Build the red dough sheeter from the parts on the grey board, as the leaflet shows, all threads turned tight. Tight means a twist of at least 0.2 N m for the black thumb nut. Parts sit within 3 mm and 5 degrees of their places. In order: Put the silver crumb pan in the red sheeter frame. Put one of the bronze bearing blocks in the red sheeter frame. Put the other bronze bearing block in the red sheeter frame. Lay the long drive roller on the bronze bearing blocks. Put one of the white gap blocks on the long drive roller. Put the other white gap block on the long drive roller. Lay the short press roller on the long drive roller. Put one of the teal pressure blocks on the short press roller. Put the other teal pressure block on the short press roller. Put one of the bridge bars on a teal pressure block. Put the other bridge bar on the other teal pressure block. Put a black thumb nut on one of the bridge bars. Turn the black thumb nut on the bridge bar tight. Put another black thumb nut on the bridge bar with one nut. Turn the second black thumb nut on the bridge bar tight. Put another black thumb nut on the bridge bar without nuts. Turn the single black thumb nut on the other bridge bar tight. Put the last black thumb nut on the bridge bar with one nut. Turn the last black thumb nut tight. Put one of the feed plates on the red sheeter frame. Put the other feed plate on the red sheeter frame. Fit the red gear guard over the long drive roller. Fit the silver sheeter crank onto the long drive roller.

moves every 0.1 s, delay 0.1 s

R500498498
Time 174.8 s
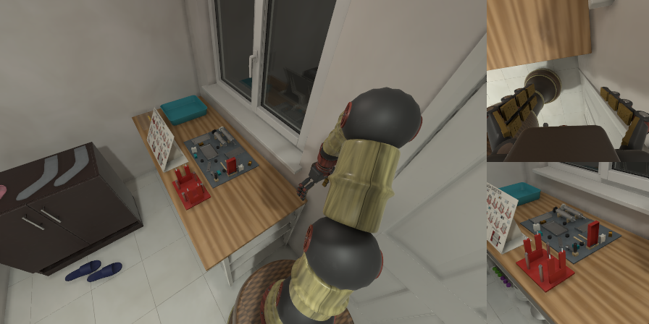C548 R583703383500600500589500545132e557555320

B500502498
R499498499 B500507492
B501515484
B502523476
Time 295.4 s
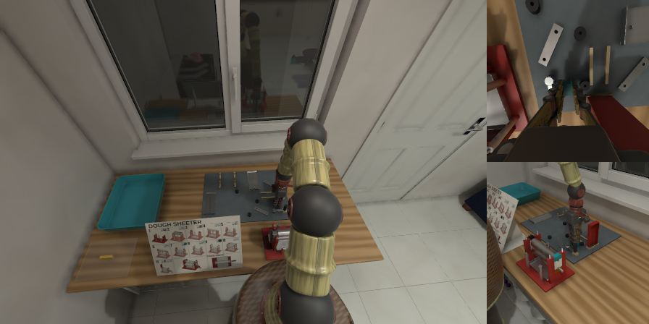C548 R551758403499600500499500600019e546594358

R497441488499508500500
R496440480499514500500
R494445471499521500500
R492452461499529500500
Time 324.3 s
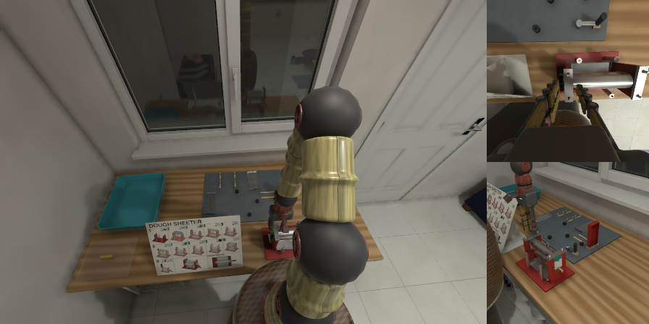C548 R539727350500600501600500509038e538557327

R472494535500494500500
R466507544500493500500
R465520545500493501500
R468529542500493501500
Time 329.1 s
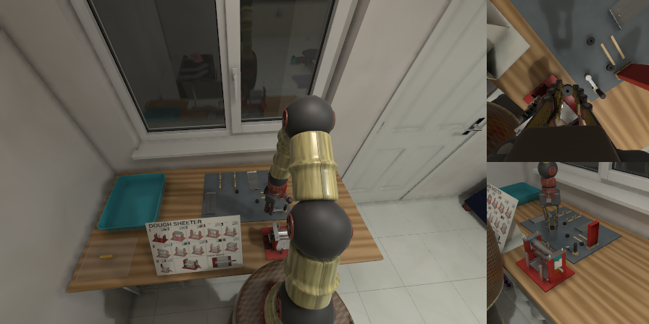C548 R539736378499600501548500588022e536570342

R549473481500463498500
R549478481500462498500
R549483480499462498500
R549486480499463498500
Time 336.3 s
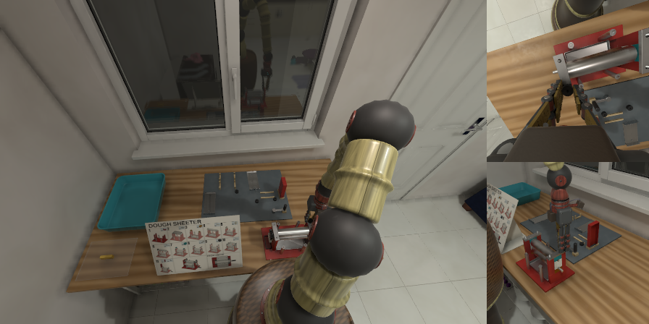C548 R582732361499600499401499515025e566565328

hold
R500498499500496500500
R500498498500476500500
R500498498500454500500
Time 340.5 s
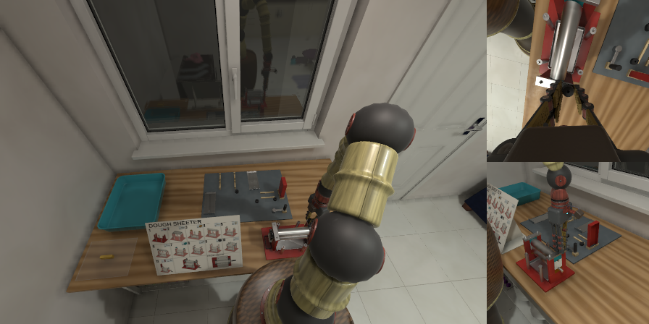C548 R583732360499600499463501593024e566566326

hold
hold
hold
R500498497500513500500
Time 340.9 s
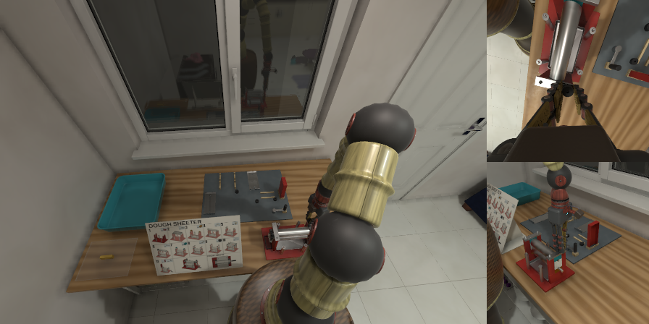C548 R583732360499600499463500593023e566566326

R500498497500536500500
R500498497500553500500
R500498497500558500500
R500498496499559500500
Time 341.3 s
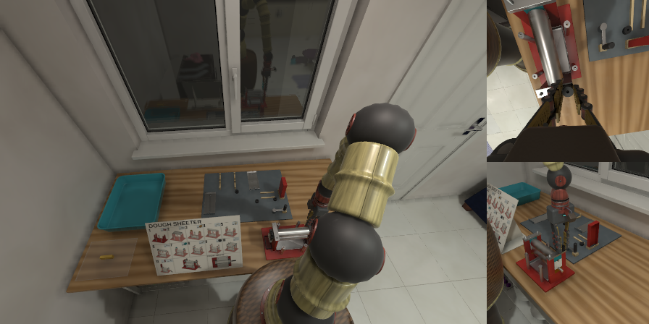C548 R583732360499600500518500598022e566566326

R500498496499559500500
R500498496499559500500
R500498496499559500500
R499498495499559500500
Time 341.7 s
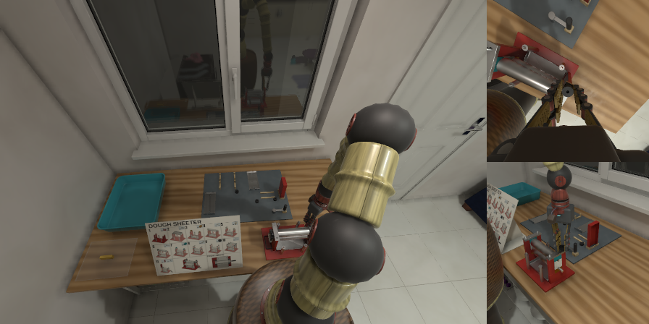C548 R583732360499600500587501550022e566566326

R499498495499559500500
R499498495498559501500
R499498495499559501500
R498498495499559501500
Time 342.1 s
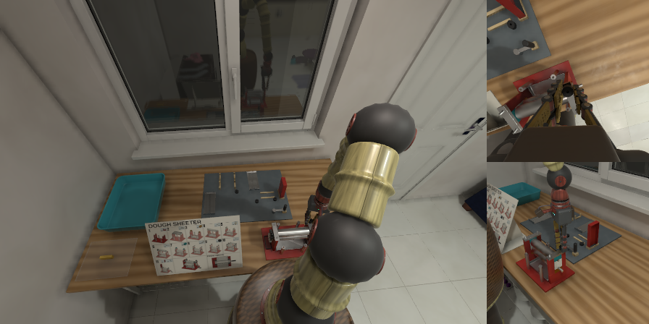C548 R583732360500600500590501456022e565566326

R498498496499559501500
R498498496499559501500
R498498496499559501500
R497498496499559501500
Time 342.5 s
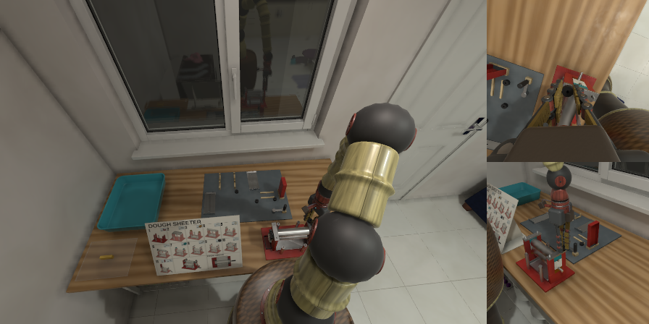C548 R583732360500600500534500406022e565566326

R497498497499559501500
R497498497499559501500
R498498497499559501500
R498498498499559501500
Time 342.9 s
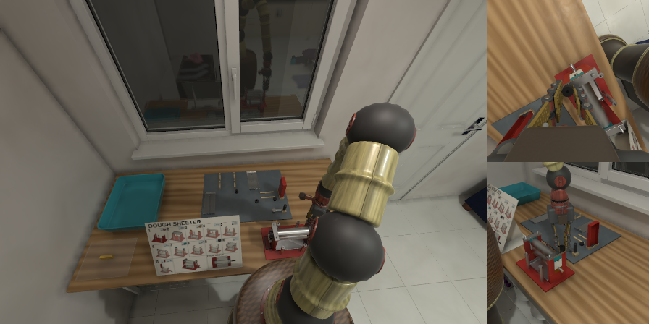C548 R582732360500600500450500413022e565566326

R498498498499559501500
R498498498499559501500
R498498498499559501500
R499498498499546501500
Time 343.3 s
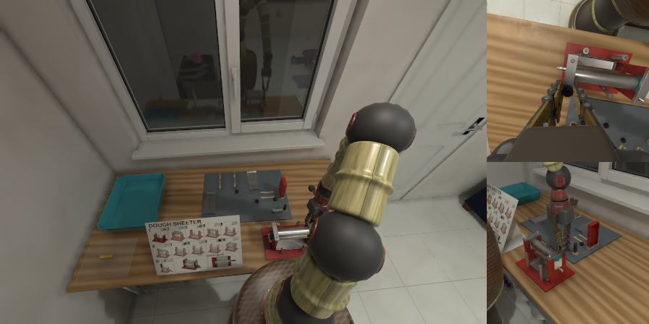C548 R583732360500600500402500482022e565566327

R499498498499523501500
hold
hold
R499498498500500500510
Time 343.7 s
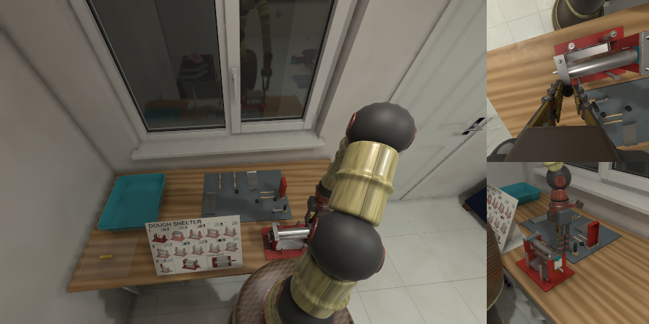C548 R583732360499600500401499513022e566566327

R499498498500500500509
hold
hold
hold
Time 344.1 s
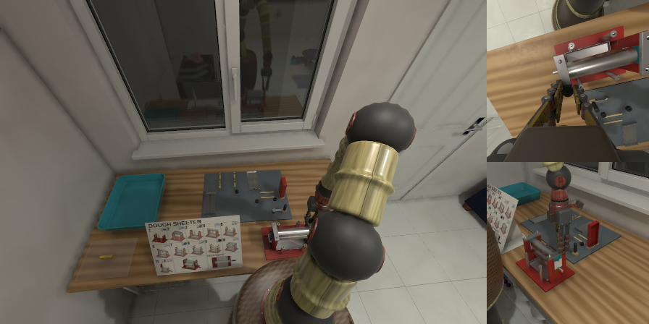C548 R582732360499600500401499513023e565566327

hold
R500499500500496500500
R500499500500476500500
R500499499500454500500
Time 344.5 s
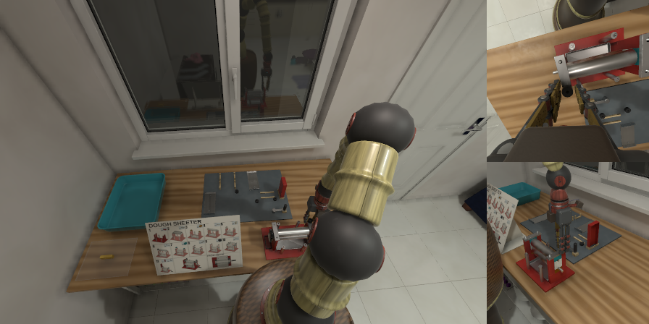C548 R583732360499600499400499507032e566566327

R500498498500443501500
R500498498501442501500
R500498499501442500500
R499498498501441500500
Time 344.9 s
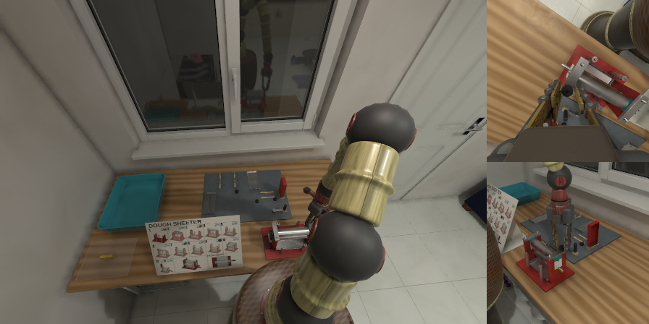C548 R583732360499600499427499431032e566566327

R499498499500441500500
R500498499500442500500
R500499499501442500500
R500499498501441501500
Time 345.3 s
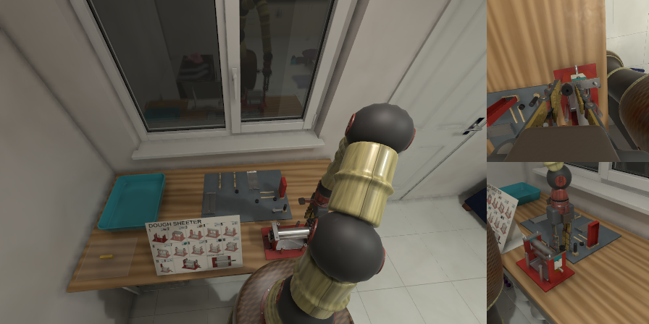C548 R583732360499600500517500401032e566566327

R500498498500441500500
R500498499501442500500
R499498499501442500500
R499498499500441500500
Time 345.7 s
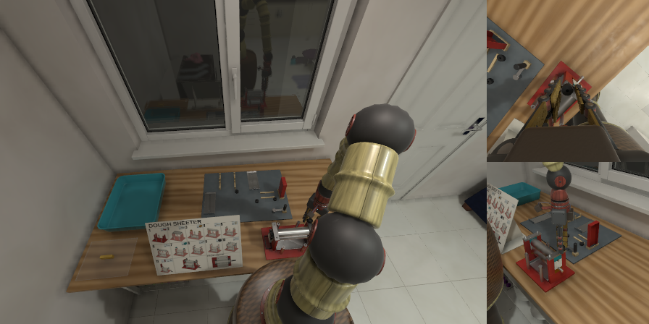C548 R583732360499600500580501441032e566566326

R499498499500441500500
R500499499501442500500
R500499499501442500500
R500498498501441500500
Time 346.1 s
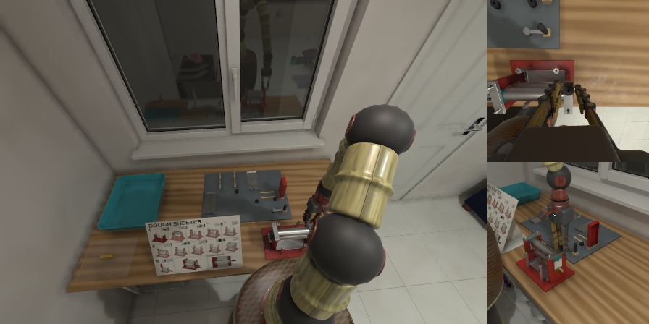C548 R583732360499600500597501523032e565566326

R499498498500441500500
R499499498500442500500
R500499499501442500500
R500498499501441500500
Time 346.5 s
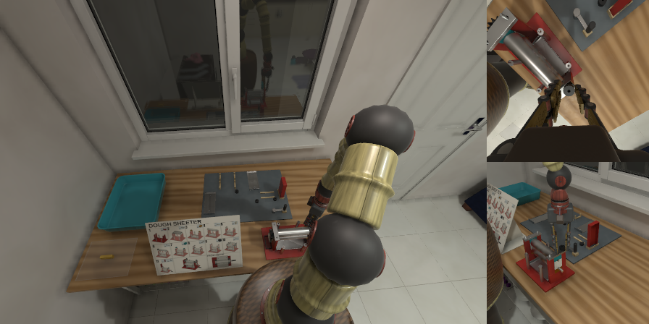C548 R583732360499600499544501590032e565566326

R500498499501441500500
R499498499500446500500
R499498499500466500500
R500498499
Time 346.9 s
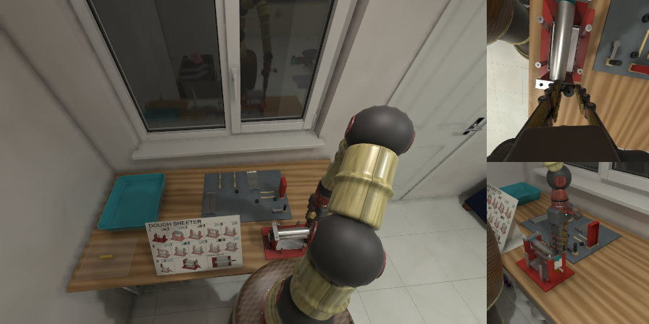C548 R582732360499600499463501593032e565566326

R500498498500498500500
hold
R500498499501500500469
hold
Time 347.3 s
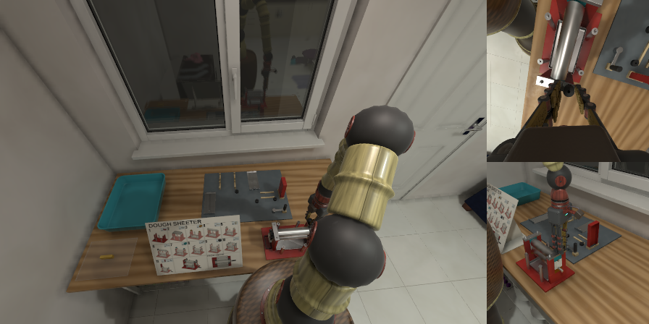C548 R583732360499600499461500592032e565566325

hold
R499499499
hold
hold
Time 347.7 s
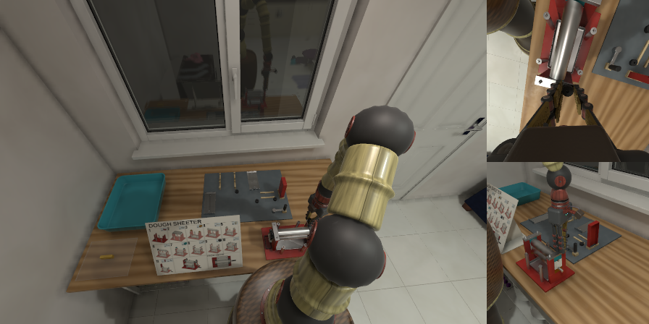C548 R583732361499600500461500592024e565566325

hold
hold
R500499497499504500500
R500499497499524500500
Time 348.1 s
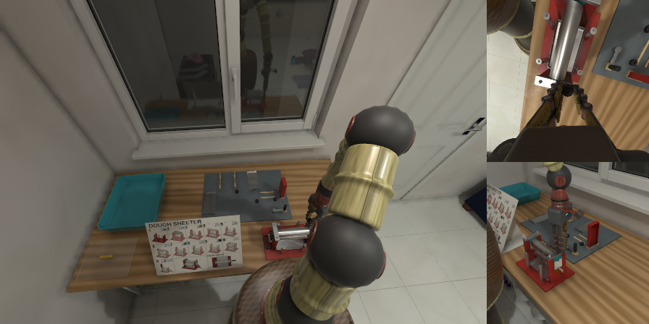C548 R583732360499600500462500592023e565566325

R500499497500547500500
R500499497499557500500
R500499497499559500500
R500499497499560500500
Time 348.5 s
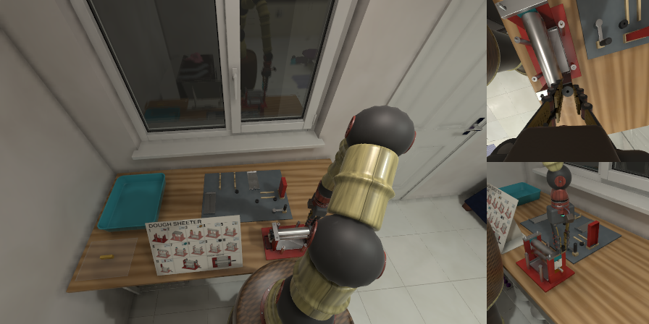C548 R583732361499600500527500596022e565566325

R500499497499560500500
R500499496499559500500
R499499496499559501500
R499499496499559501500
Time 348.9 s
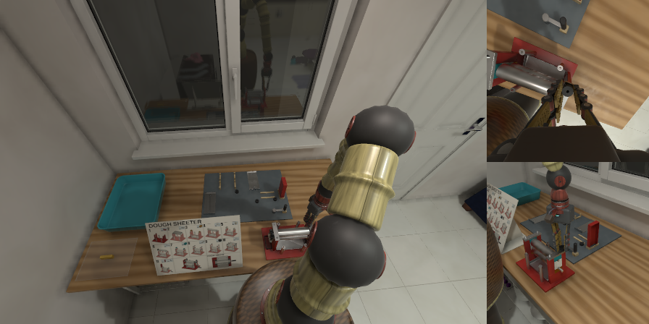C548 R583732361500600501591500541022e565566325

R499499496499560501500
R499499496499560501500
R499499496499559501500
R498499497499559501500
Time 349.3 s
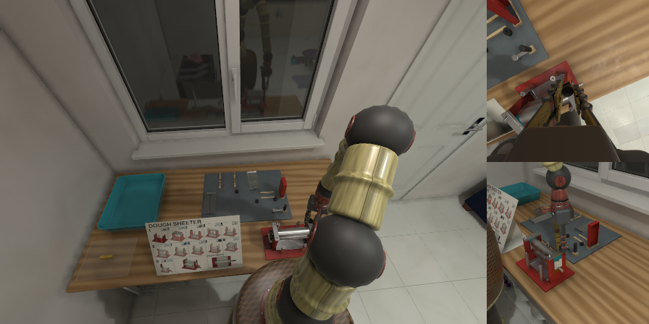C548 R583732361500600501590500456022e565566325

R498499497499560502500
R498499497499560502500
R498499497499559501500
R498499497500559500500
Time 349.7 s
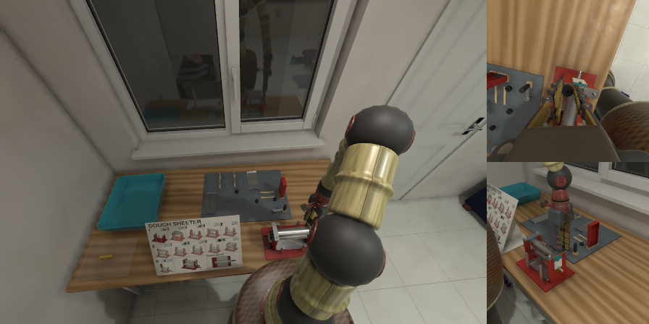C548 R583732361499600500524500403022e565566326

R498499498499559500500
R498499498499560500500
R498499498499560500500
R499499498499559501500
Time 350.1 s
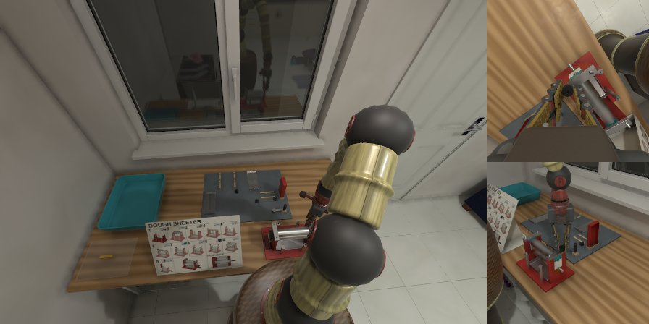C548 R583732361500600500432500427022e565566326

R499499498499559501500
R499499498499559500500
R499499498499555500500
R499499498499535501500
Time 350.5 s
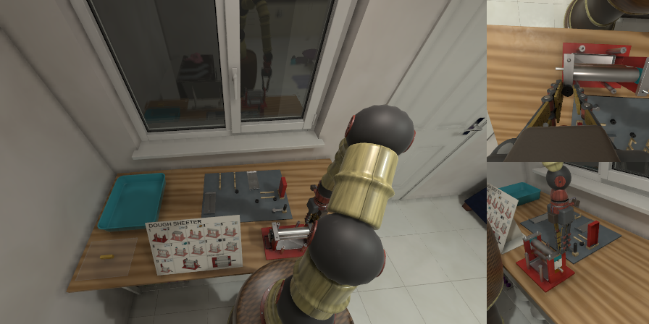C548 R583732361500600500400500493022e565566326

hold
hold
R500499498500500500500
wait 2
R500499498500500500510
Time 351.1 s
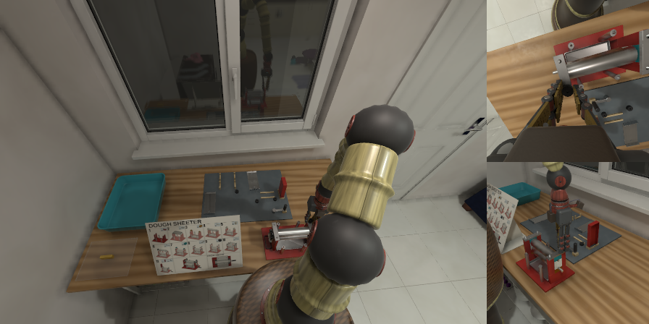C548 R583732360499600500401500514022e565566326

R500499498500500500509
hold
hold
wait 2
R499498499500496500500
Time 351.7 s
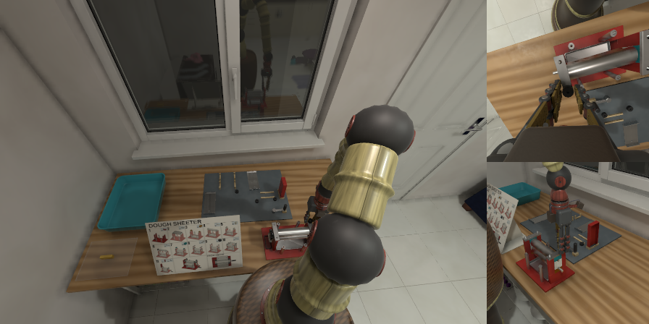C548 R583732360499600499401499514032e565566326

R499498499500475500500
R499498499501454500500
R499498499501444501500
R500498499500442500500
